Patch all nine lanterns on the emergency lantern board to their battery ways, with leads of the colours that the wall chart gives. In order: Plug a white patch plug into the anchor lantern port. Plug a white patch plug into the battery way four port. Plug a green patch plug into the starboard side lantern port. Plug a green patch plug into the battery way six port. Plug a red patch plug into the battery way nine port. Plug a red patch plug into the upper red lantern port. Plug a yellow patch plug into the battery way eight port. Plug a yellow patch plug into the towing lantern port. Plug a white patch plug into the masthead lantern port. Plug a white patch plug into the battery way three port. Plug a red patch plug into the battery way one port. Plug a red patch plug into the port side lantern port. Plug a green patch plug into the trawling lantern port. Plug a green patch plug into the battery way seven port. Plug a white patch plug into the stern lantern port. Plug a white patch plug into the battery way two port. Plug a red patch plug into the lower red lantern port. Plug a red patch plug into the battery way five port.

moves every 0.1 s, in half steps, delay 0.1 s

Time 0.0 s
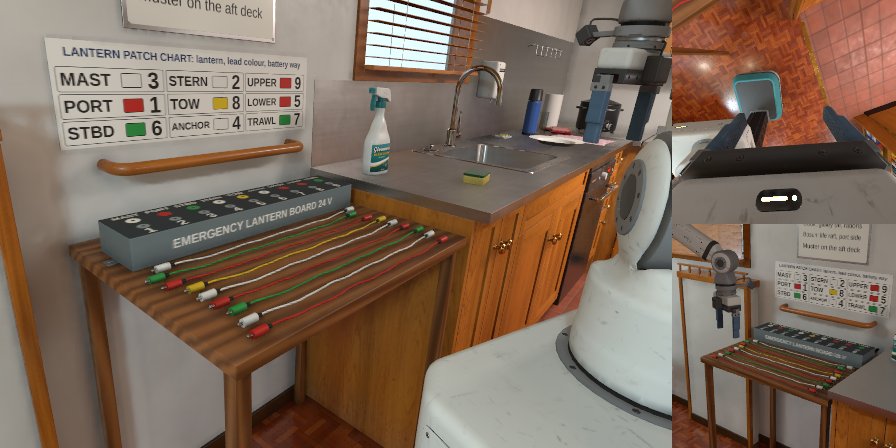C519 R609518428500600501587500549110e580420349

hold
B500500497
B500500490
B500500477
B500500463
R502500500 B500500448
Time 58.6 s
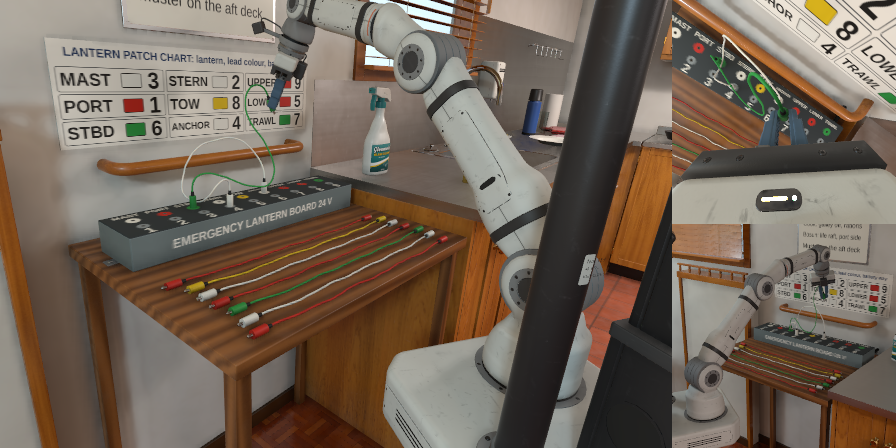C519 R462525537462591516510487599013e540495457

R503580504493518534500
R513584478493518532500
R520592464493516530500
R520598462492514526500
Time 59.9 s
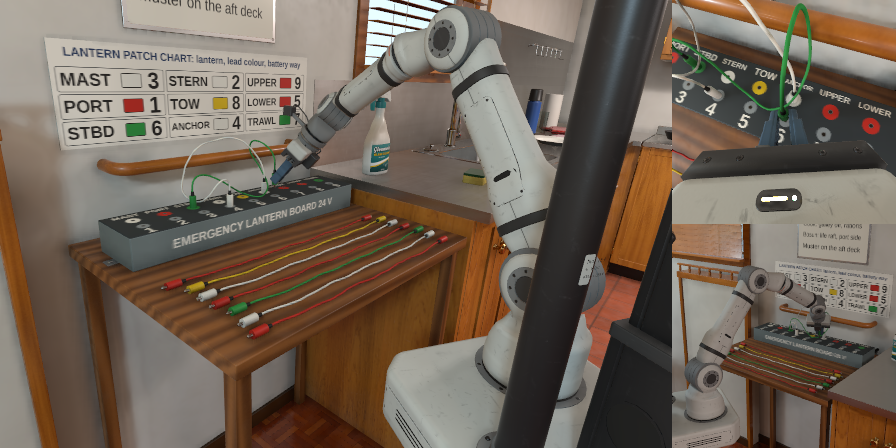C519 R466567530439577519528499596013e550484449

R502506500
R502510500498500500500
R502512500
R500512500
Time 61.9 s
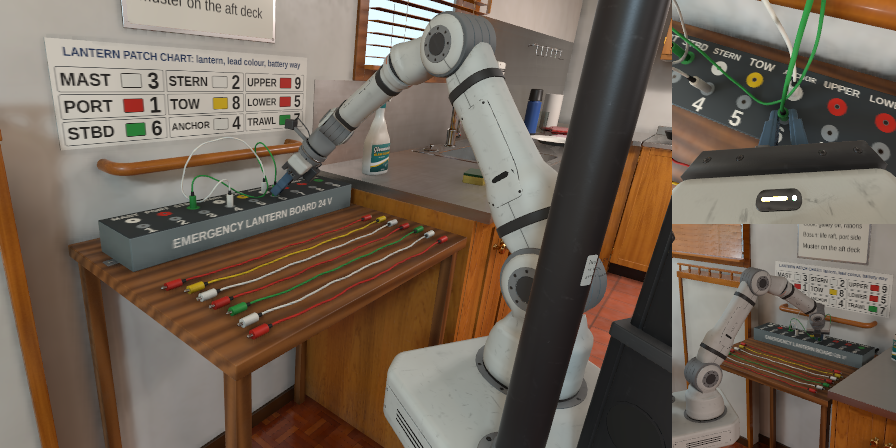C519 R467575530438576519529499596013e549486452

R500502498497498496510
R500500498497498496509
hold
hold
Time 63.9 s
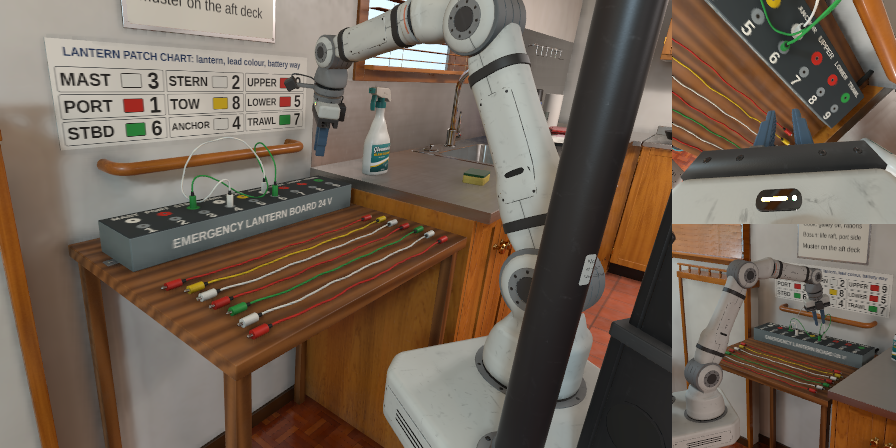C519 R496547526494597523480477595022e555478439

R560510510509482468500
R559516513509482466500
R557520513509482466500
R553528512511482468500
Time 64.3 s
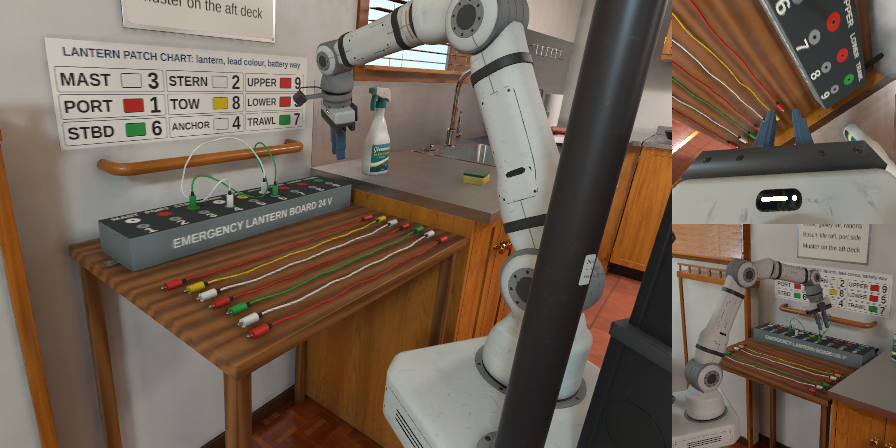C519 R508550529513595529462478590022e555477438

R549532512511480468500
R538542510511480468500
R528550510509482468500
R520556509509482468500
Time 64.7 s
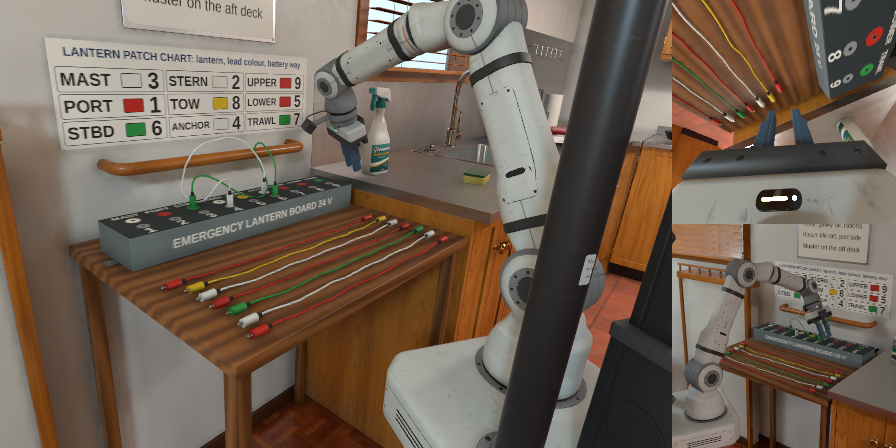C519 R517559531530587539446482582022e554478439

R513558508511482468500
R509558507511482468500
R507558505509482468500
R507558505509482468500
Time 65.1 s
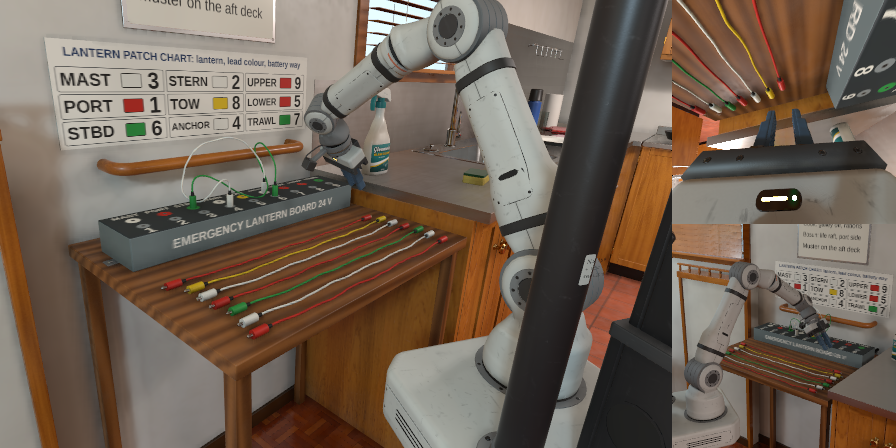C519 R519571532543575549432491573022e548482442

R505558505509484470500
R505554503507488479500
R505550503504492487500
R502530502
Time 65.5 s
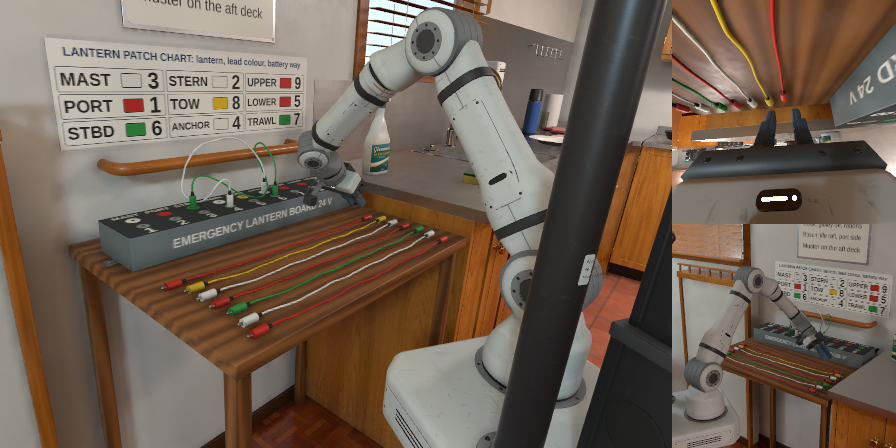C519 R520581533550566557425499566022e542486445

hold
R500500500
hold
R503500504
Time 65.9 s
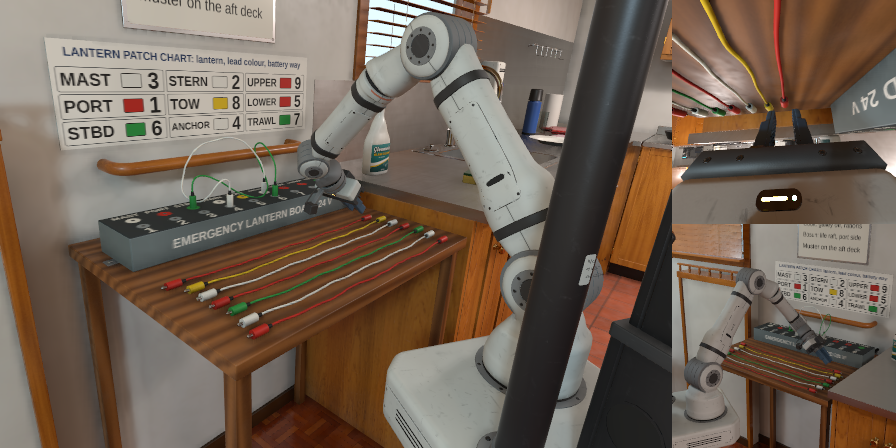C519 R520584533550565557425500566022e541488447

R512502514502500498500
R525506528
R530516536
R530522534
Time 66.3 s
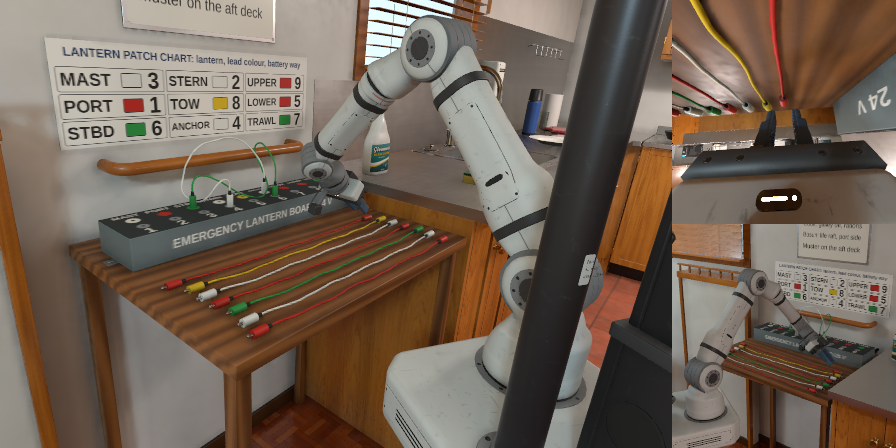C519 R524585537551564558425500566022e541488449

R520528525
R515528516
R508526509
R505520505
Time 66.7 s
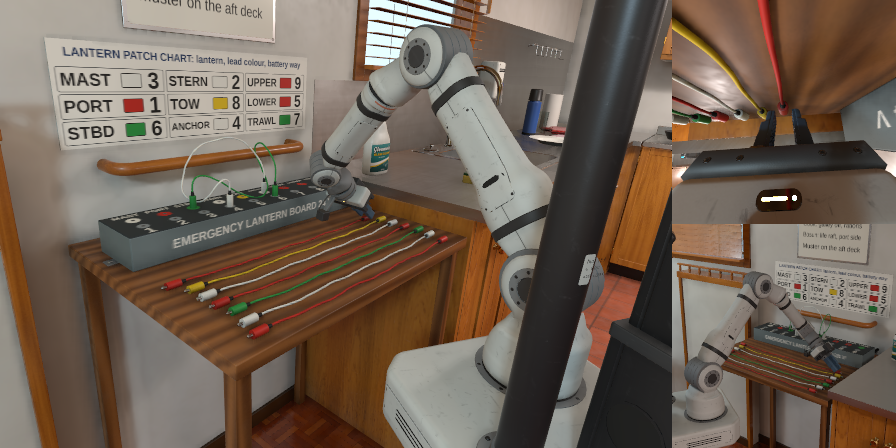C519 R528592542551564558425500566022e541492454

R502510502
hold
hold
R502502498500498500484
hold
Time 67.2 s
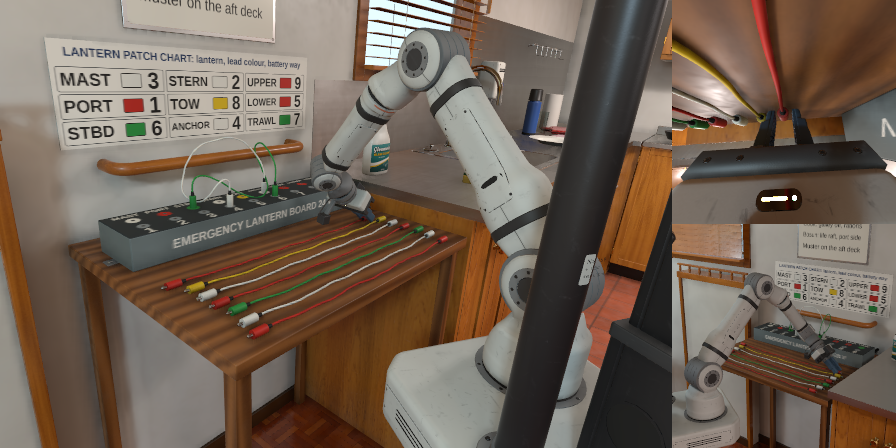C519 R528593543551564558425500566022e541492455

hold
R500502500
hold
hold
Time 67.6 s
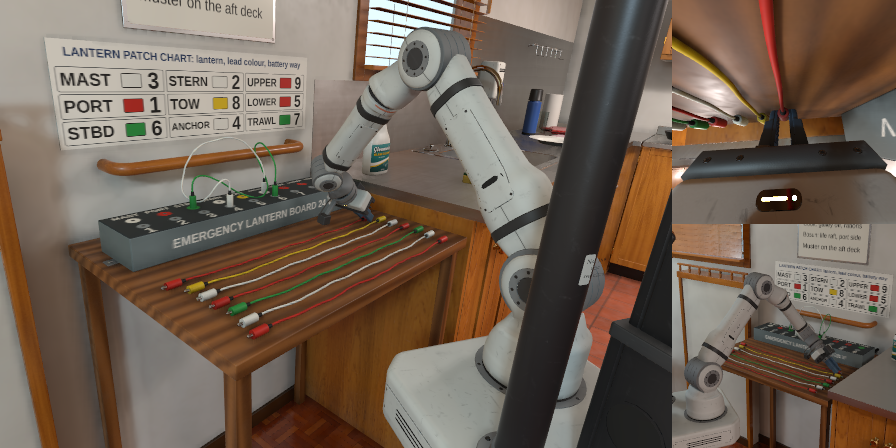C519 R528593543550564559424500565013e541492454

R500480500498502502500
R500458500499504506500
R500440500496508515500
R500438500494514523500
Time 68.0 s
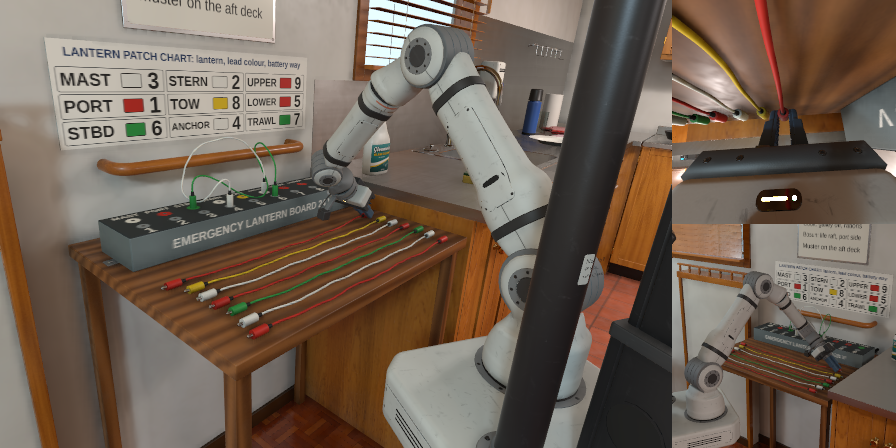C519 R528587543549566557425498567013e544489452

R498434500491516530500
R496432501489518532500
R496430501489518532500
R496432503491518532500
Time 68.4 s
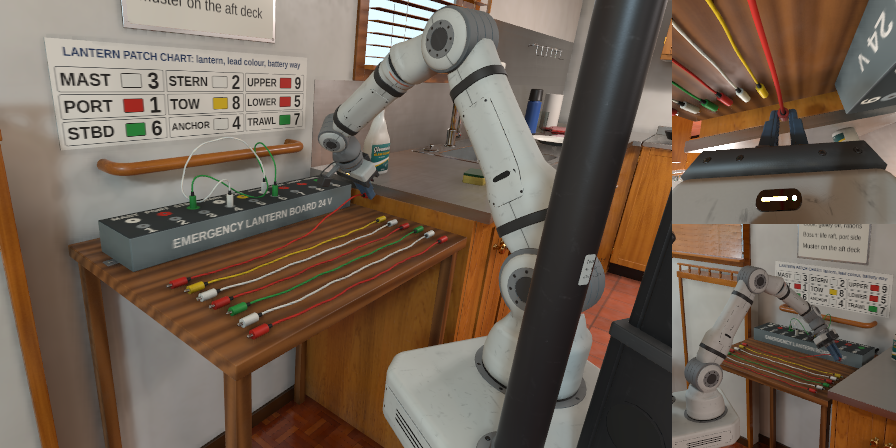C519 R528573543540579547436488575013e552483447

R498430502491518532500
R496430503491518532500
R494432503489518530500
R495432505489518530500
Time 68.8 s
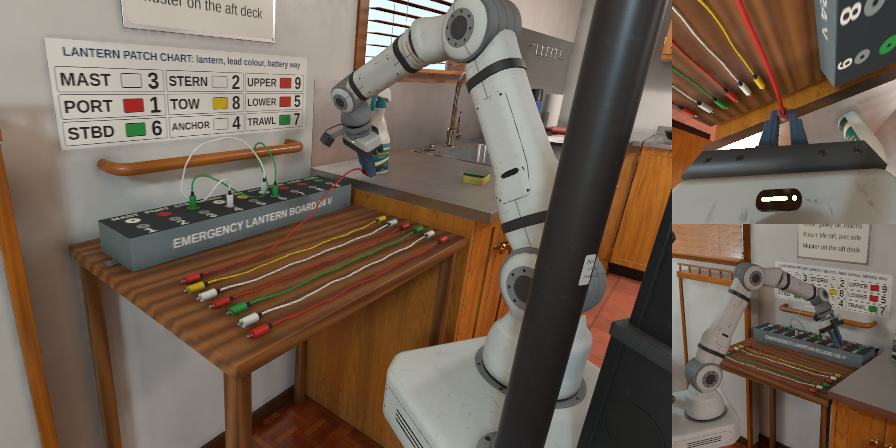C519 R527559543526589537450480584013e558480445

R493432505491518532500
R491432508491518532500
R484434515491518532500
R478442524491518532500
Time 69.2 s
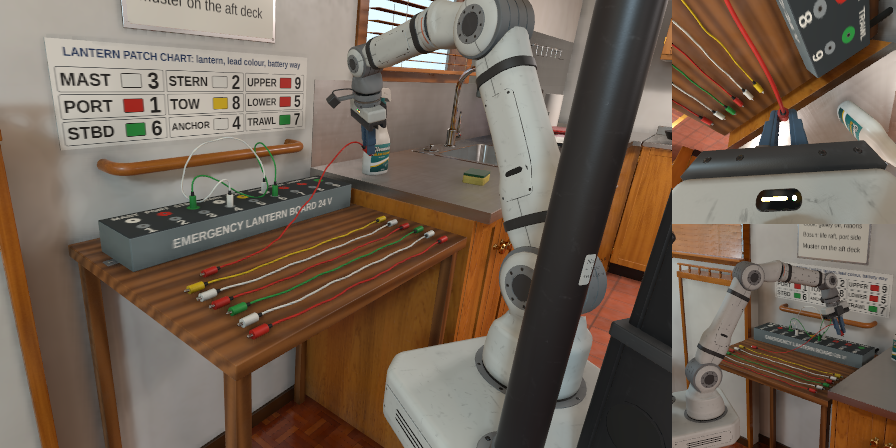C519 R525544545509596528466476591013e561479446

R469456533491518532500
R460470541491518532500
R453484548491518532500
R452494551491518534500
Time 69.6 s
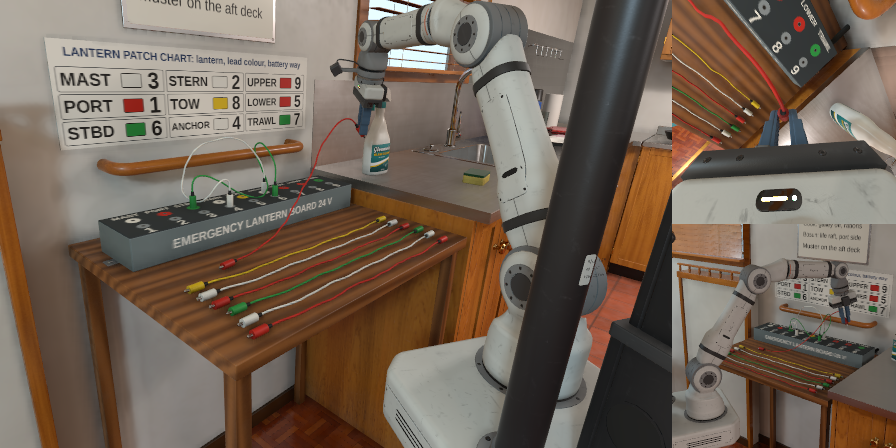C519 R518536552490597522484477596013e560485455

R452500551491518534500
R454504550491518532500
R453514548491518532500
R457526546491518534500
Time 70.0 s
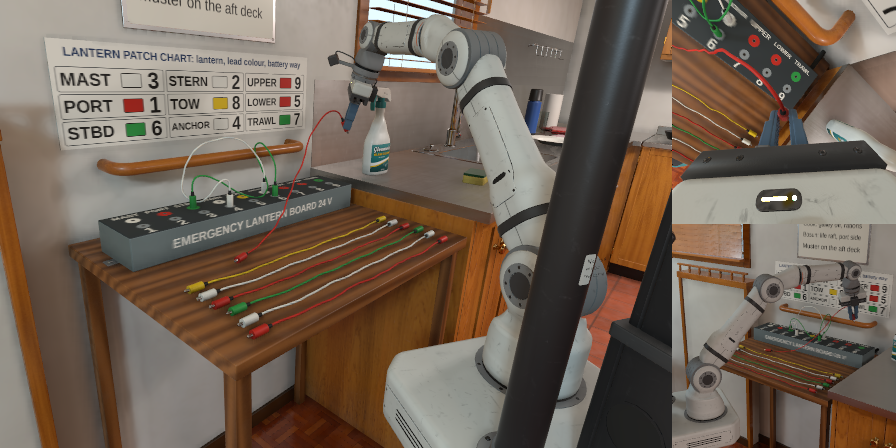C519 R508536563470594518502482598013e558495467

R467542536491518534500
R478556524491518532500
R488564512491518532500
R495568505491518532500
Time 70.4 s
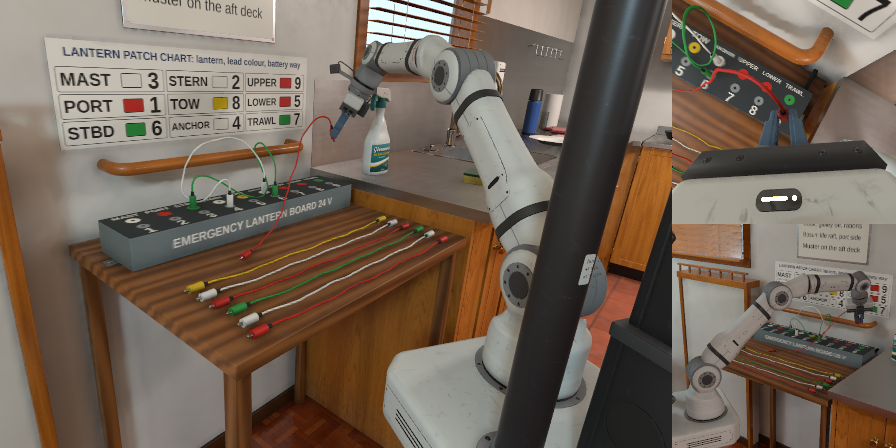C519 R502544569453587517516490598013e559498471

R500574502494514525500
R500578500497510517500
R500570500
R500556498
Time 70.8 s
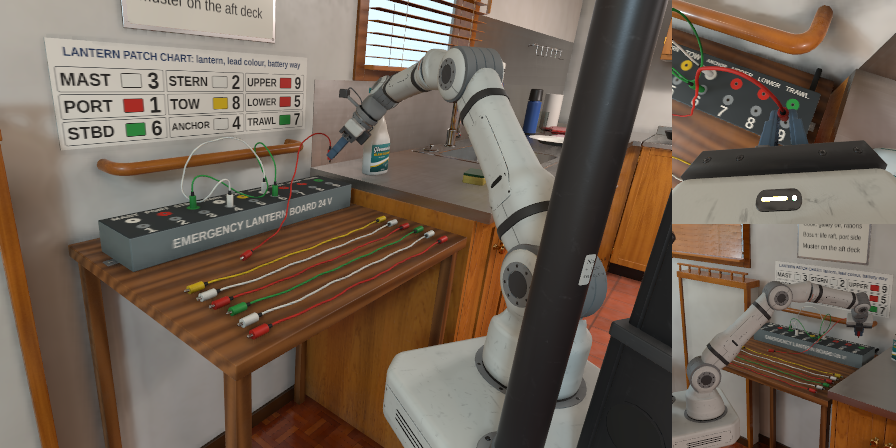C519 R501560570440578518528499596013e562498471

R500530498
R500510498
hold
hold
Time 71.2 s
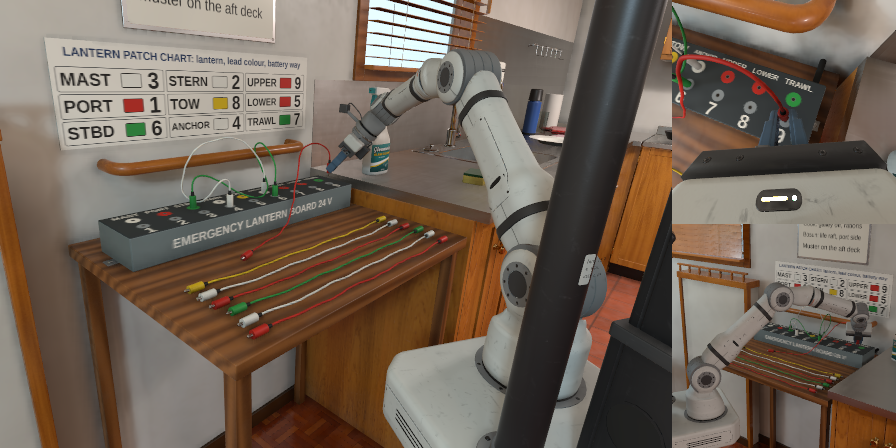C519 R501567570439577519528499596013e562499472

hold
R502500500
R502504500498500500500
R502508500
R502510502498500502500
R502512500
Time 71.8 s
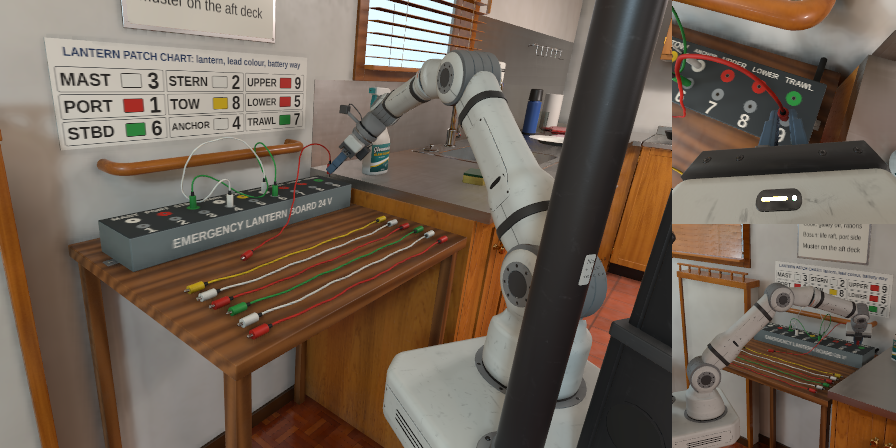C519 R501568570439577518528500596013e562499473

R502512500
R500512500
R500510500
R500510500
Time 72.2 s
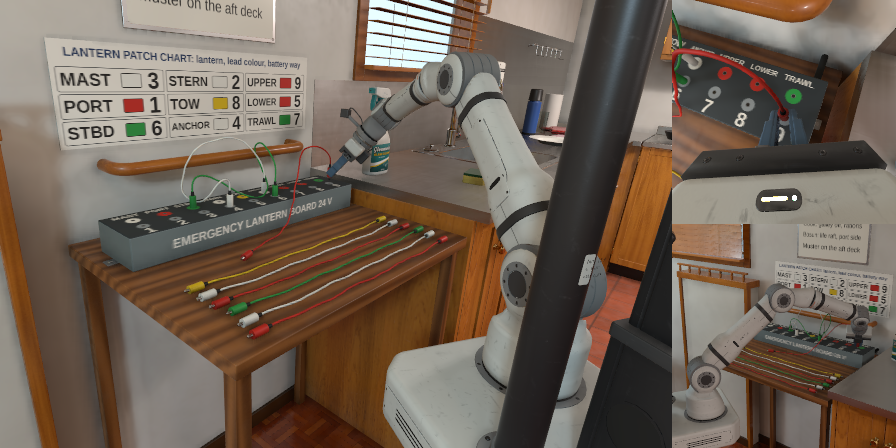C519 R501571570439577518528501596013e562500474

R500510498
R500512500
R500510500
R502514500
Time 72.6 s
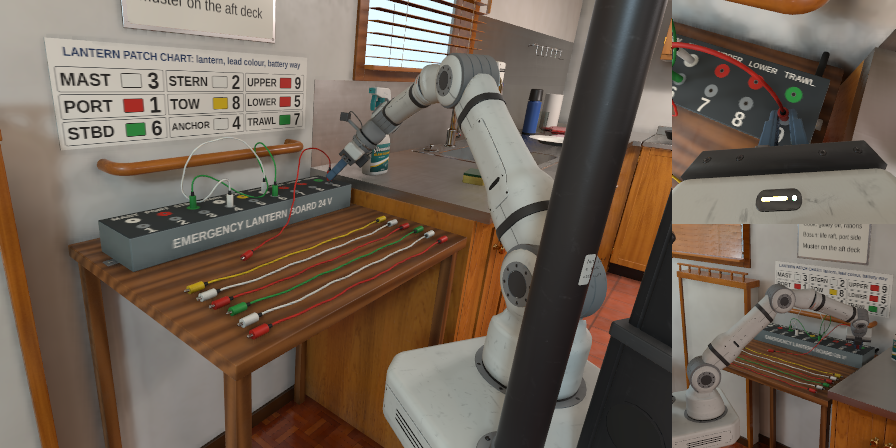C519 R501573570438577518528500596013e562500474

R502516500
R502520500
R502522500
R502526500
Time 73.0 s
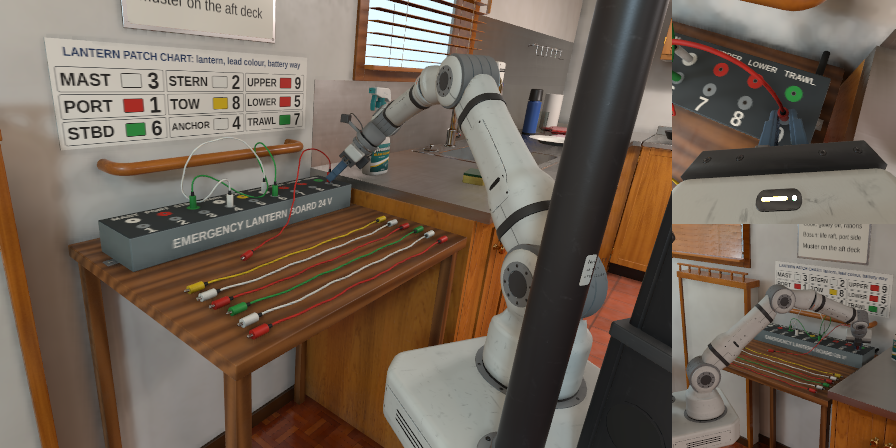C519 R501574570437576518528500596013e562501474

R502530500
R502524500
hold
hold
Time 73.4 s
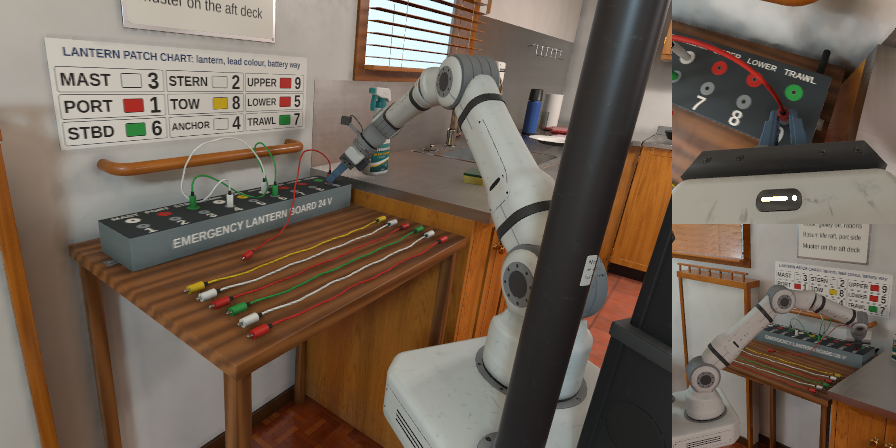C519 R501575570437575519528500596013e562501475

R502512500
R502502500497500494510
R502500500497500496509
hold
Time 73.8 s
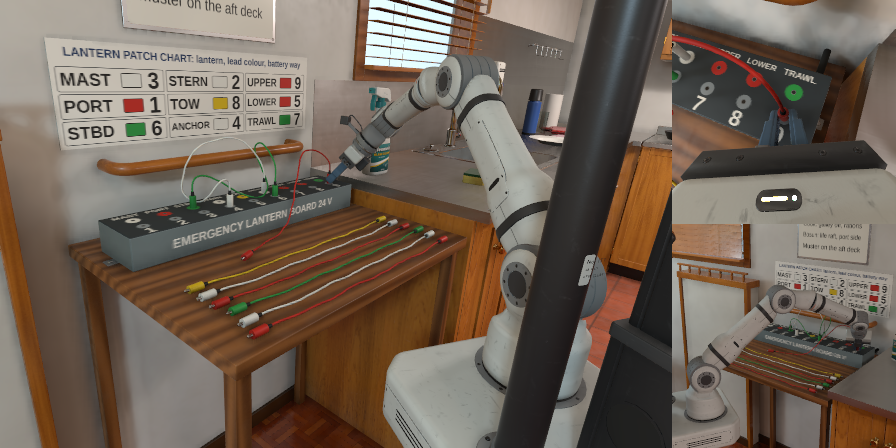C519 R501575570438576518528500596013e562501474

hold
hold
hold
hold
hold
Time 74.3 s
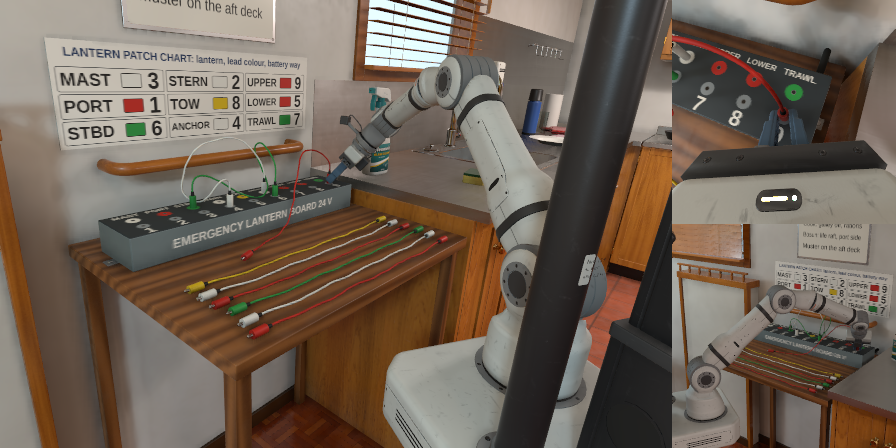C519 R501575570438577518528501596019e562501474

R502496498
R513478494
R529458491498500498500
R543438489491508495500
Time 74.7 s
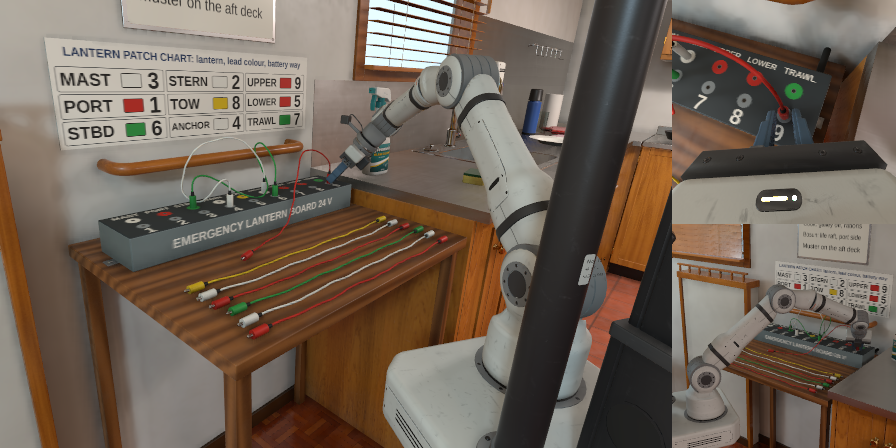C519 R503572569439577517528501596022e564499473

R549432488483516493500
R550426484476520490500
R548426482474522488500
R542428475472524488500
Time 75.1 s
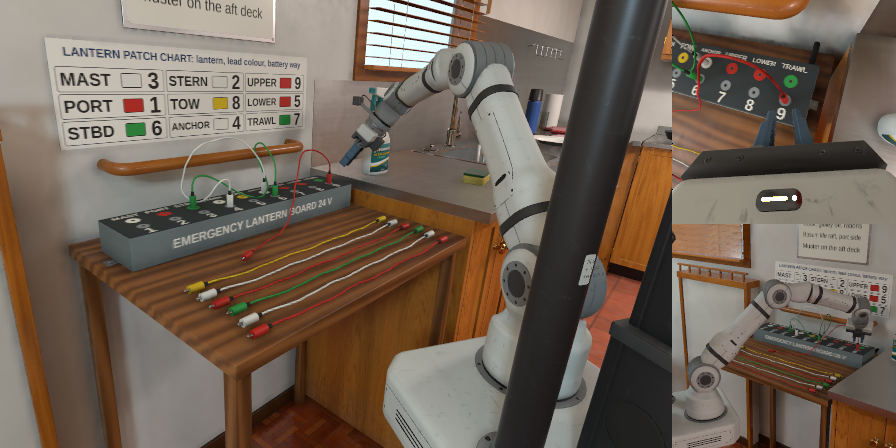C519 R513558566445582513539511591022e567494469

R532432462472524488500
R507448444471522486500
R478466431471522486500
R459484424472524488500
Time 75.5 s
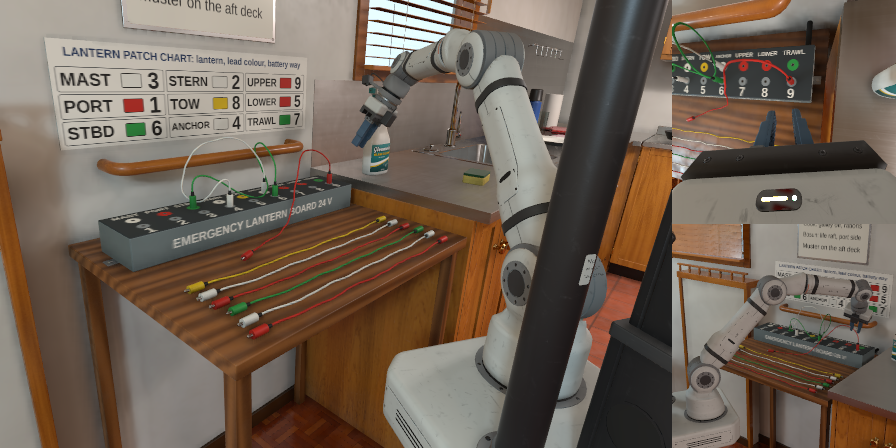C519 R518546559453588506554523581022e568490465

R453492423472524488500
R449498423472522488500
R447498426472522488500
R447500426472524488500
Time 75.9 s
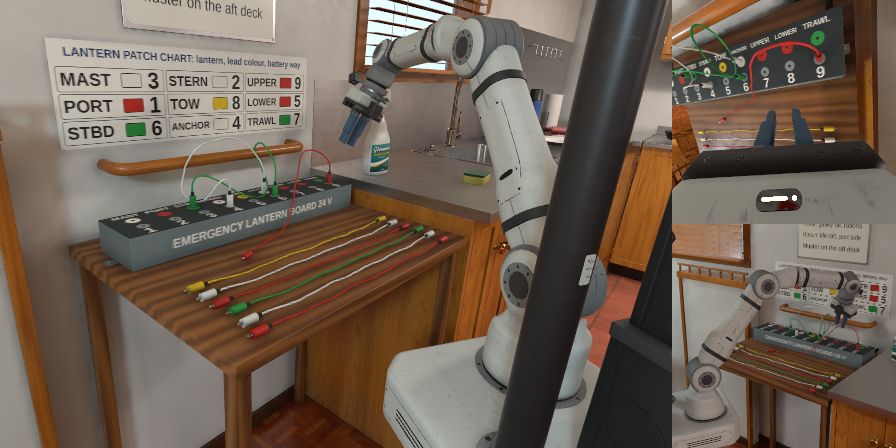C519 R507544541461592494570534562022e562486457

R449498425472524488500
R450498427472522488500
R450500427470522489500
R447500426470524489500
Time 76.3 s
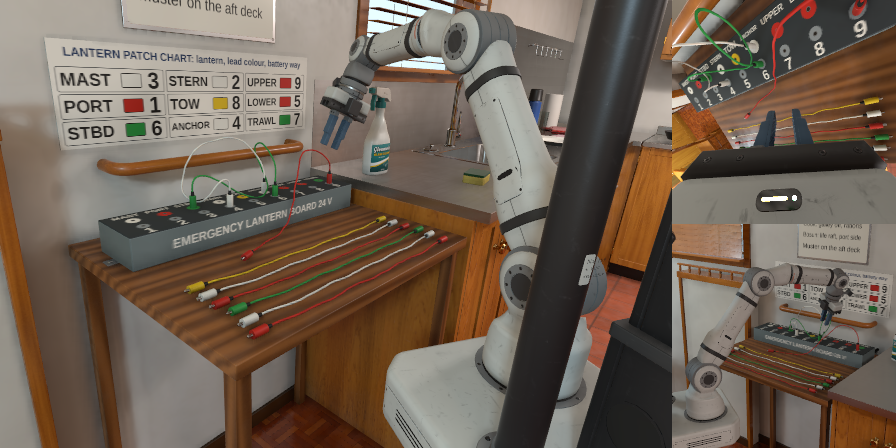C519 R496544525467592481583538542022e557485453

R447500426472524488500
R449498425472522488500
R449498425472522488500
R449500425472524488500
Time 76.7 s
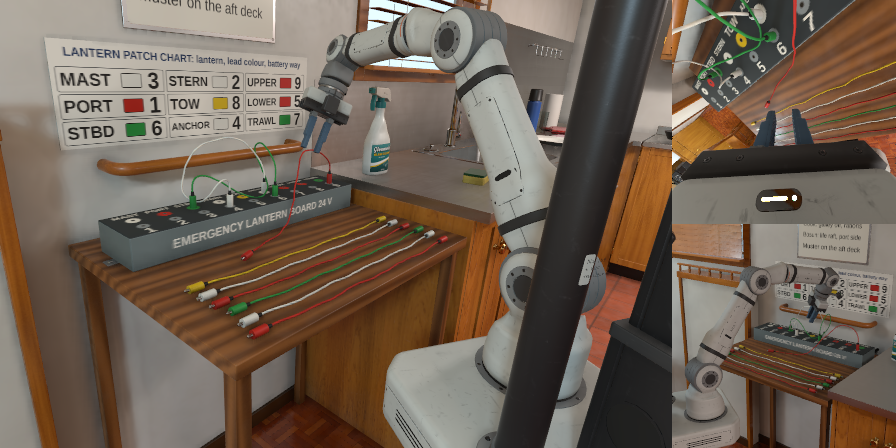C519 R487544512470590469590537521022e553485451

R447500426472524488500
R450502427472524488500
R450508429472524488500
R452522431472524490500
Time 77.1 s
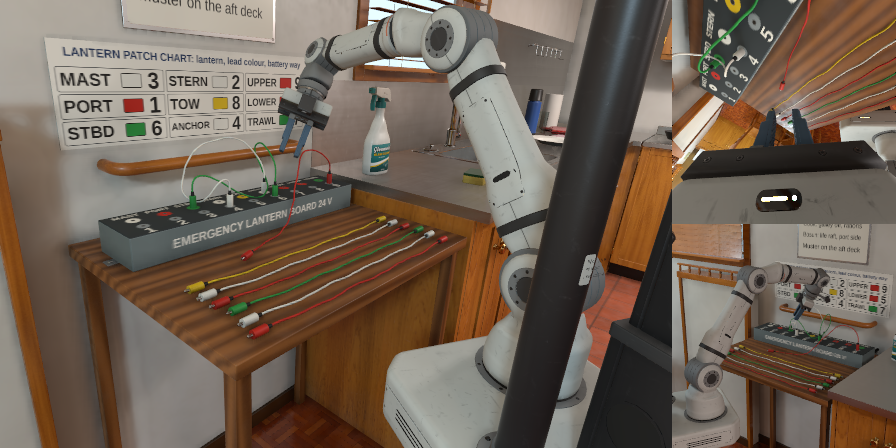C519 R474544494471584455595530495022e547485447

R457540438472522490500
R471560456472522488500
R481576473472524488500
R489586484472524490500
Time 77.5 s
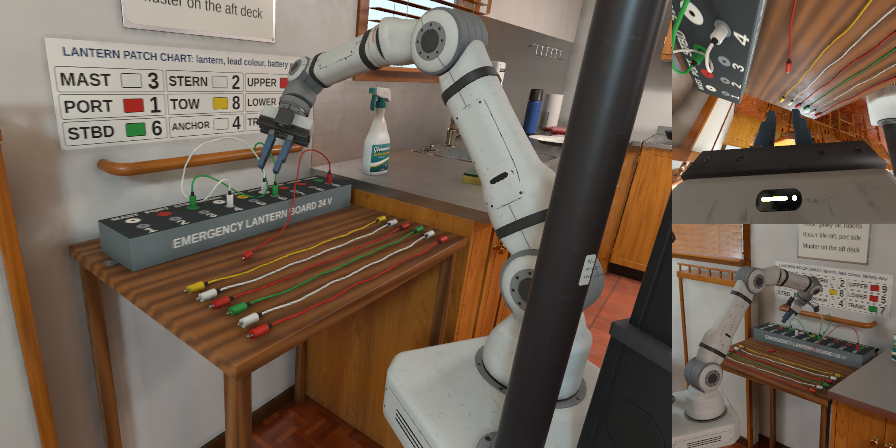C519 R467552484470578445595520477022e544486447

R494588489472524490500
R496588490474524488500
R497584492476522490500
R497576492485514494500
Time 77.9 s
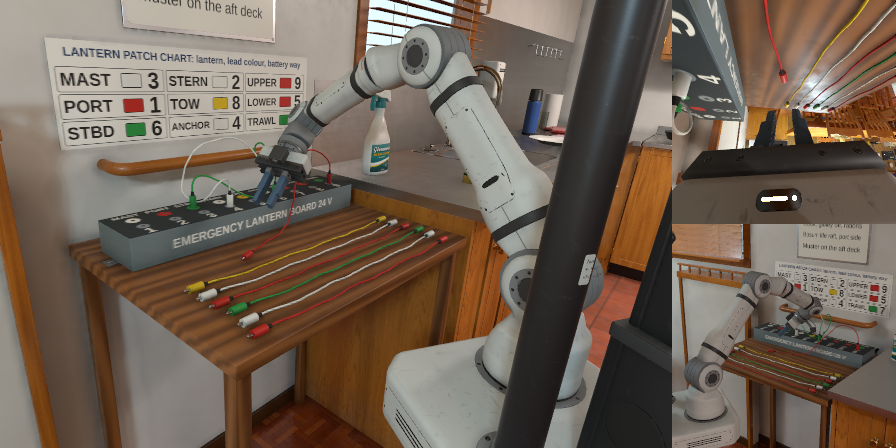C519 R465573480464567435589504455022e539494455

R497564494493506497500
R497538496
hold
hold
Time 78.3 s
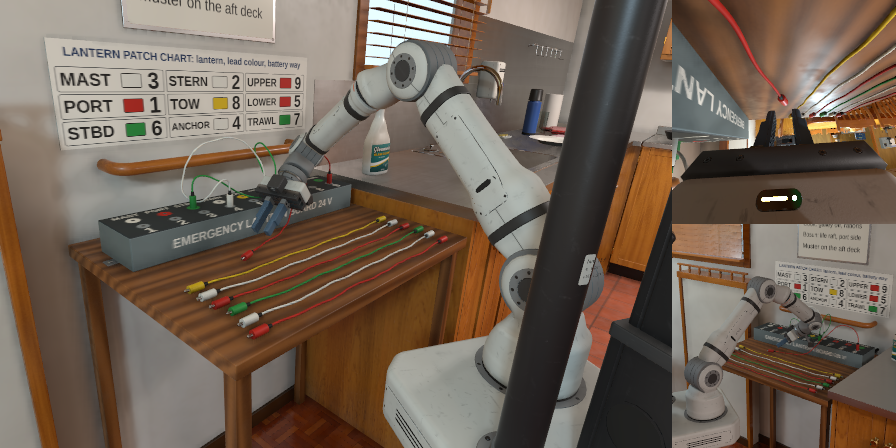C519 R464584480463564433587500451022e537497458

hold
hold
R491504483500498500500
R482510464500494500500
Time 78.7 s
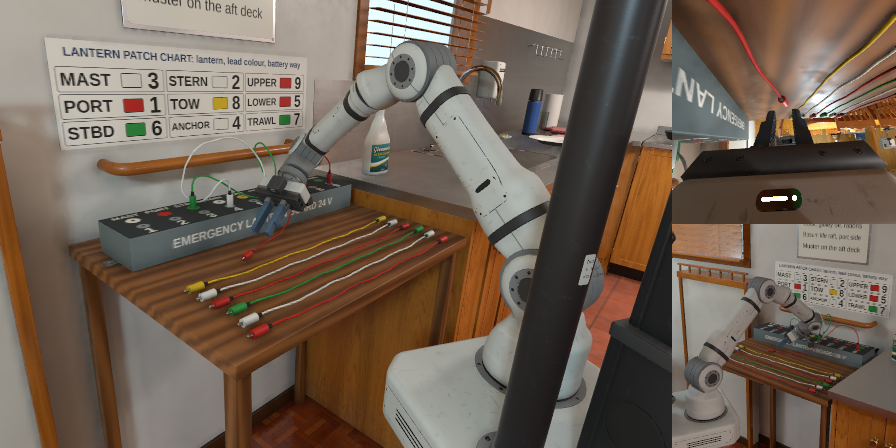C519 R464584480463564433587500451022e537497458

R475518458500494500500
R477522461500494500500
R483528470
R489530480
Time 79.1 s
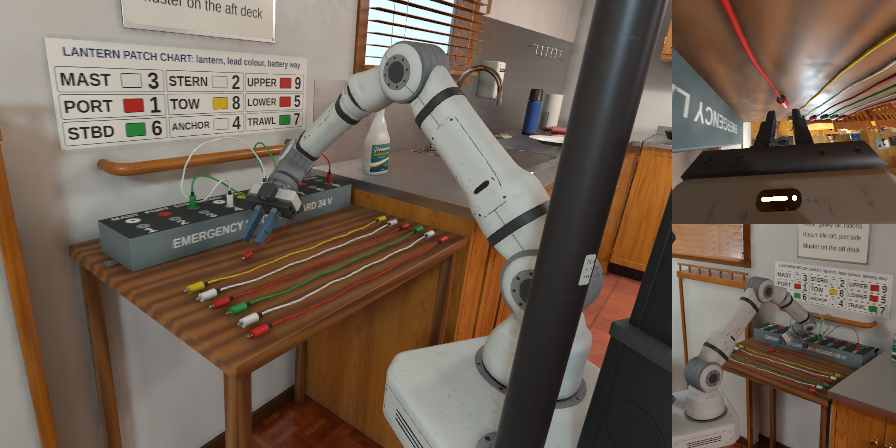C519 R460587472466564431589500455022e533498455

R494526489
R499520494
R500512498
R500504500
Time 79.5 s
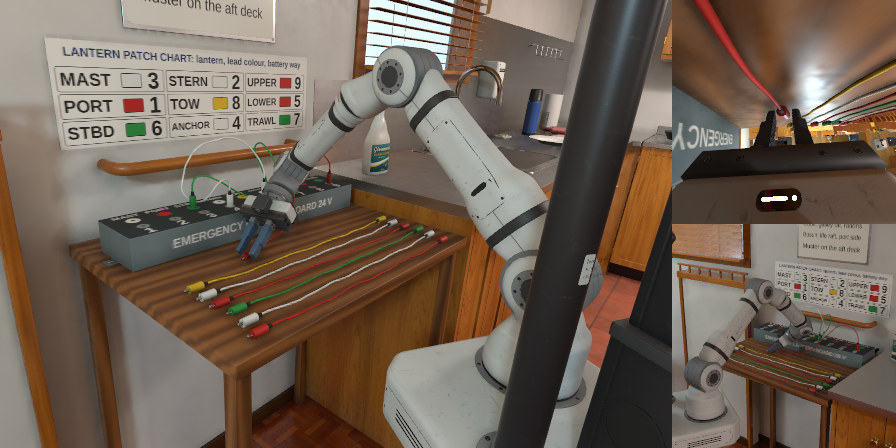C519 R458593469466564431590500456022e531500456

hold
R500502500500500500484
hold
hold
hold
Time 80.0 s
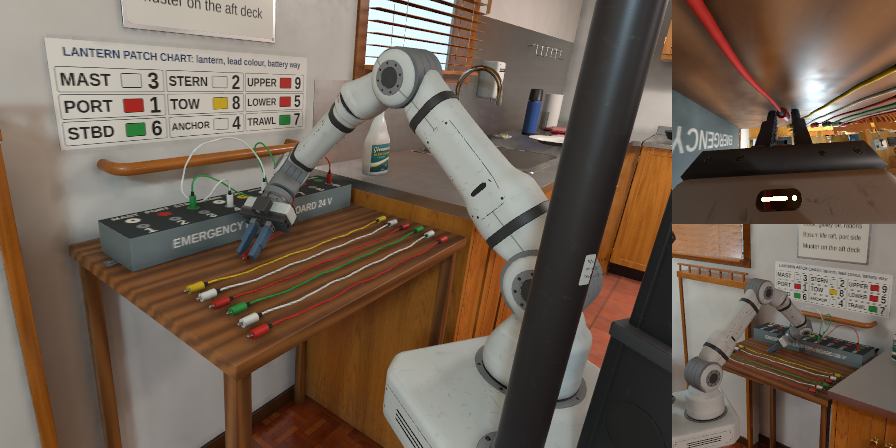C519 R458593469466564431590500456014e531500456

hold
hold
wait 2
R502478502
R505452505502500500500
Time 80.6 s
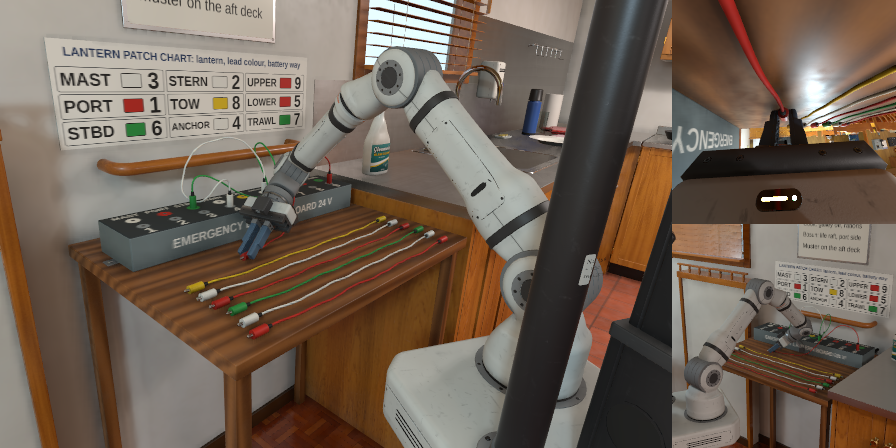C519 R458593469466564431590500456013e531500455

R510424514512494500500
R519412527521488503500
R529410544527484504500
R542416558531482503500
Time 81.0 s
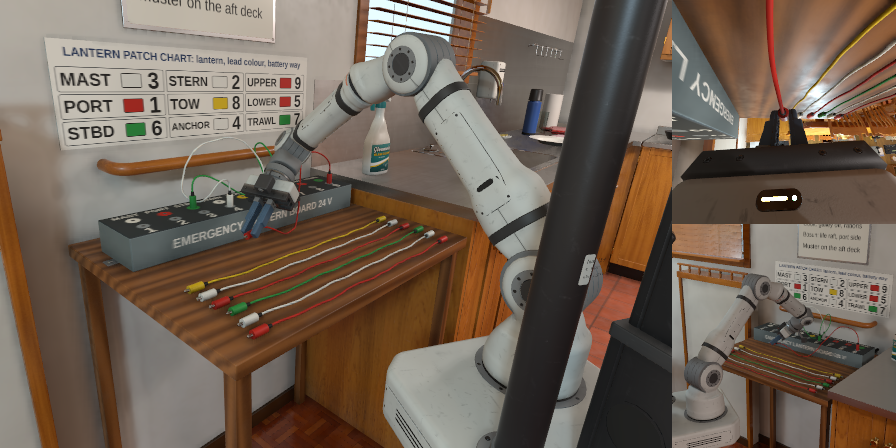C519 R460579472468569435591504459013e536494451

R548424567533482503500
R550428573533482503500
R553430574533482503500
R553430574535482504500
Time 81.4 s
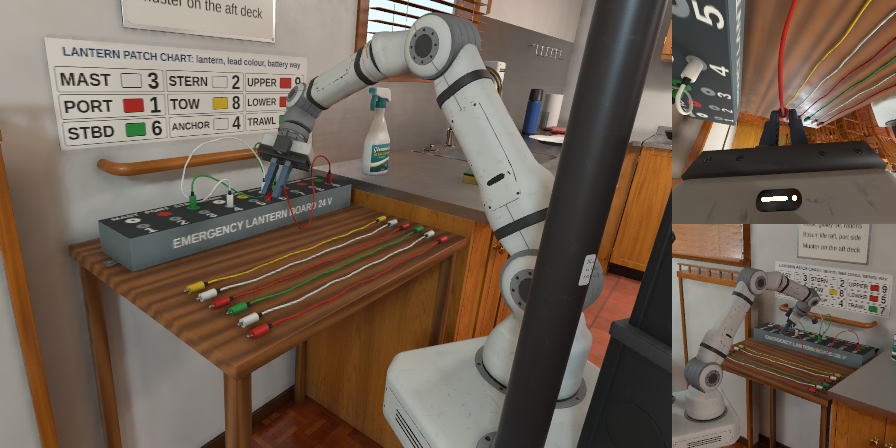C519 R471561488474583451596515475013e545486448

R551430575535482504500
R551430577533482503500
R551432577533482503500
R553430576535482502500
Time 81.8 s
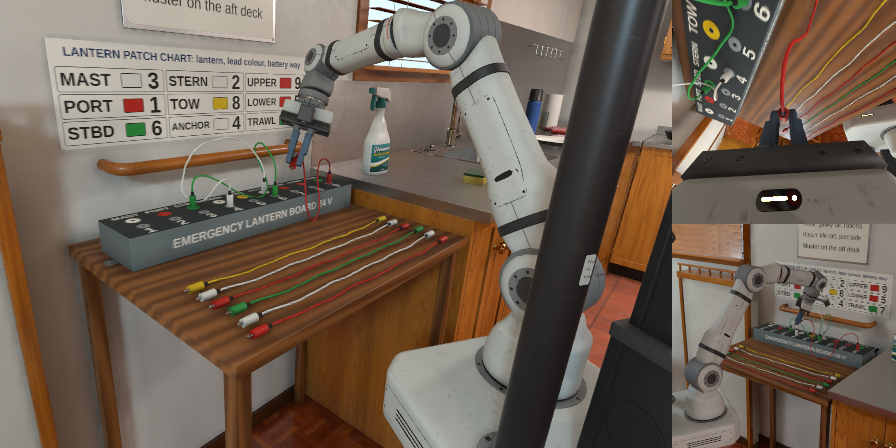C519 R482546504477592469597522493013e551483446

R553428574535480502500
R551430577535480504500
R549430577533482505500
R547430577533482505500
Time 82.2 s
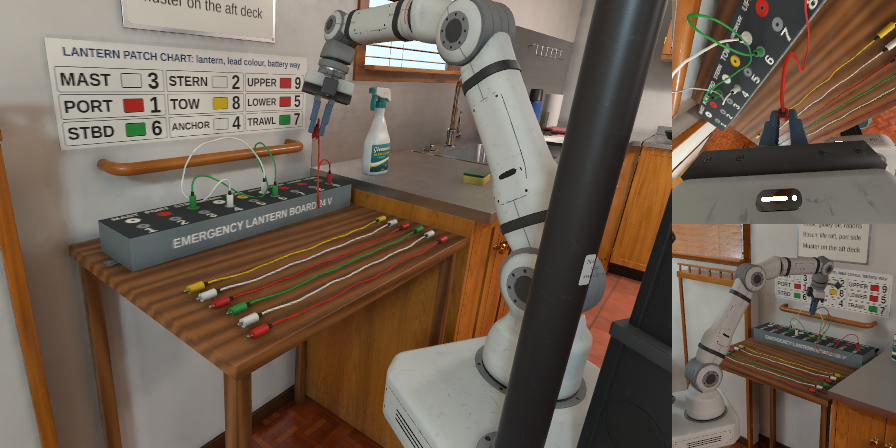C519 R492533518477597487597524510013e555481446

R528432583535482502500
R501442583535482502500
R454468568535482502500
R413492551535482504500
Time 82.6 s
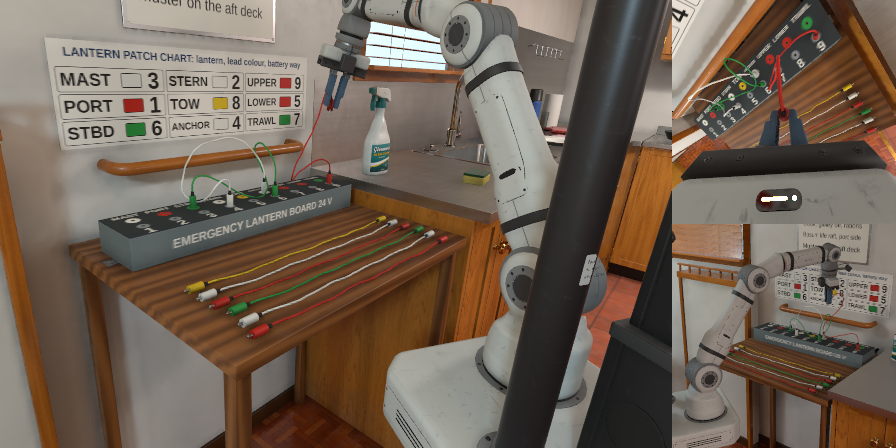C519 R498519535475597508593522529013e556483450

R388508537535482504500
R387520531535482504500
R401544528535482506500
R419566525534482507500
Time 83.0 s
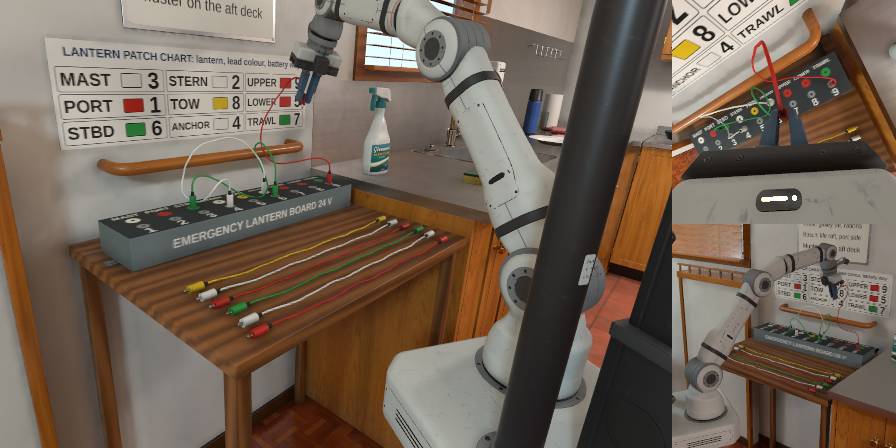C519 R479519544471592528588514545013e547489453

R455588520533482505500
R486602516531482505500
R508608509525484504500
R513612506519490503500
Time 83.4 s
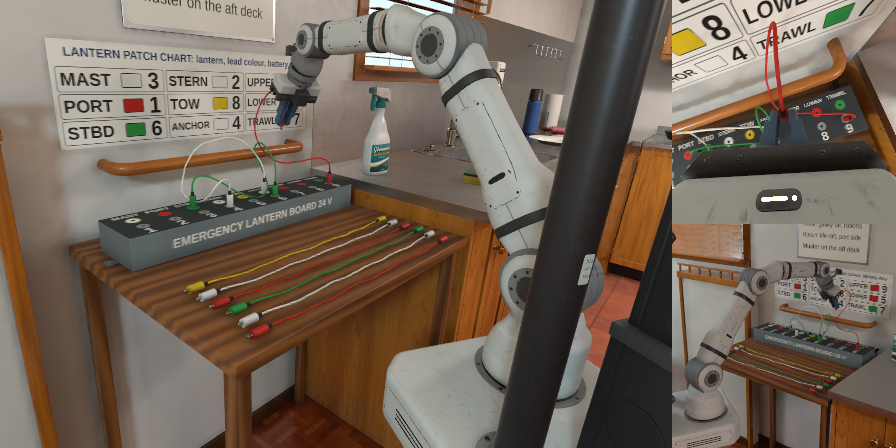C519 R468539549462580546580503560013e547486449

R509612505511496502500
R507604503
R504584501
R504564499
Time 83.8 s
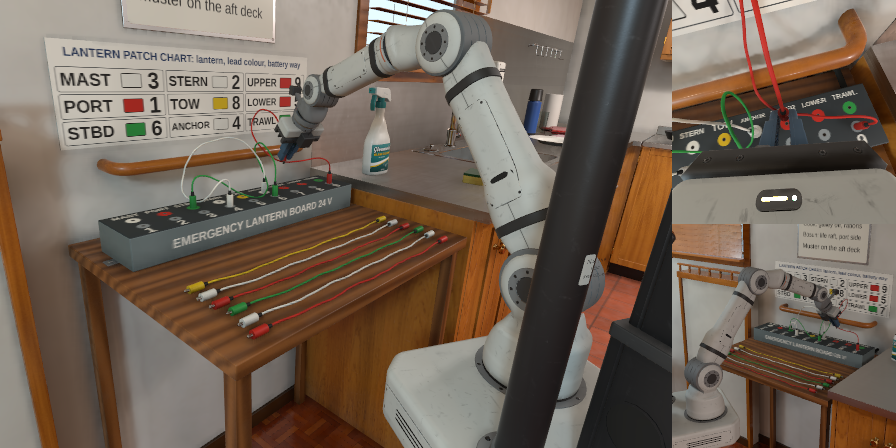C519 R470559551460577550578500563013e547486450

R502534500
R502512500
hold
hold
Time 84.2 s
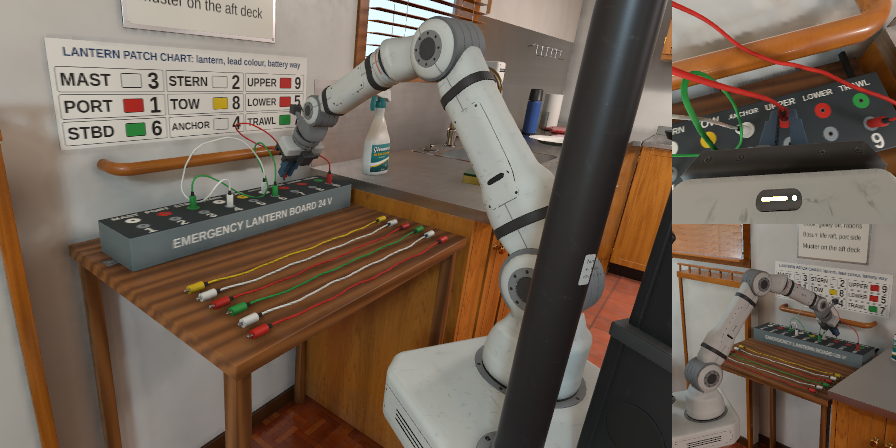C519 R470567551460577550578500563013e546488452

hold
hold
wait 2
R500504498
R498508498
